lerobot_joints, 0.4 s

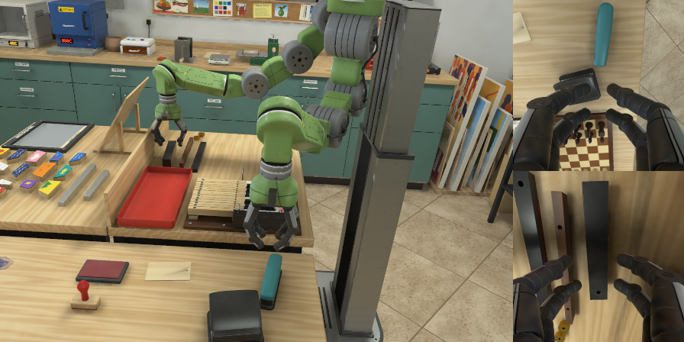R joints -6 36 7 57 135 126 137, 627 -138 67, 0 -1 -100, 100 8 0, 54, tips 18 -40 147, 18 30 147, -18 28 147, -18 -31 147. L joints 65 -11 77 49 66 -154 -5, 265 585 172, 0 0 -100, -100 10 0, 18, tips 19 17 147, 18 -17 146, -18 -17 146, -18 17 146. Torso joints 761. Base. Camera 303 1294 677, 0 -90 -45, -100 -2 6
{"right_j1.pos": -6.3, "right_j2.pos": 36.5, "right_j3.pos": 7.3, "right_j4.pos": 57.3, "right_j5.pos": 135.0, "right_j6.pos": 126.4, "right_j7.pos": 137.0, "right_grip.pos": 43, "right_thumb_x.pos": 18.2, "right_thumb_y.pos": -40.3, "right_thumb_z.pos": 146.9, "right_index_x.pos": 18.4, "right_index_y.pos": 30.2, "right_index_z.pos": 146.8, "right_middle_x.pos": -18.4, "right_middle_y.pos": 27.9, "right_middle_z.pos": 147.0, "right_ring_x.pos": -18.4, "right_ring_y.pos": -31.2, "right_ring_z.pos": 146.8, "left_j1.pos": 64.8, "left_j2.pos": -11.2, "left_j3.pos": 77.2, "left_j4.pos": 49.2, "left_j5.pos": 65.5, "left_j6.pos": -154.3, "left_j7.pos": -4.8, "left_grip.pos": 15, "left_thumb_x.pos": 18.6, "left_thumb_y.pos": 17.3, "left_thumb_z.pos": 146.6, "left_index_x.pos": 18.4, "left_index_y.pos": -17.2, "left_index_z.pos": 146.3, "left_middle_x.pos": -18.4, "left_middle_y.pos": -17.4, "left_middle_z.pos": 146.3, "left_ring_x.pos": -18.4, "left_ring_y.pos": 17.3, "left_ring_z.pos": 146.1, "t1.pos": 761.4, "forward.pos": 0.0, "left.pos": 0.0, "turn_left.pos": 0.0}

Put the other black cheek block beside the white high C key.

{"right_j1.pos": -6.0, "right_j2.pos": 36.5, "right_j3.pos": 6.3, "right_j4.pos": 57.0, "right_j5.pos": 136.8, "right_j6.pos": 124.2, "right_j7.pos": 138.1, "right_grip.pos": 24, "right_thumb_x.pos": 18.2, "right_thumb_y.pos": -26.2, "right_thumb_z.pos": 144.9, "right_index_x.pos": 18.4, "right_index_y.pos": 13.9, "right_index_z.pos": 142.8, "right_middle_x.pos": -18.4, "right_middle_y.pos": 13.8, "right_middle_z.pos": 143.0, "right_ring_x.pos": -18.4, "right_ring_y.pos": -13.6, "right_ring_z.pos": 142.8, "left_j1.pos": 64.8, "left_j2.pos": -11.2, "left_j3.pos": 77.2, "left_j4.pos": 49.2, "left_j5.pos": 65.5, "left_j6.pos": -154.3, "left_j7.pos": -4.8, "left_grip.pos": 15, "left_thumb_x.pos": 18.6, "left_thumb_y.pos": 17.6, "left_thumb_z.pos": 146.5, "left_index_x.pos": 18.4, "left_index_y.pos": -17.7, "left_index_z.pos": 146.2, "left_middle_x.pos": -18.4, "left_middle_y.pos": -17.4, "left_middle_z.pos": 146.2, "left_ring_x.pos": -18.4, "left_ring_y.pos": 18.1, "left_ring_z.pos": 146.3, "t1.pos": 761.4, "forward.pos": -0.1, "left.pos": 0.0, "turn_left.pos": 0.0}
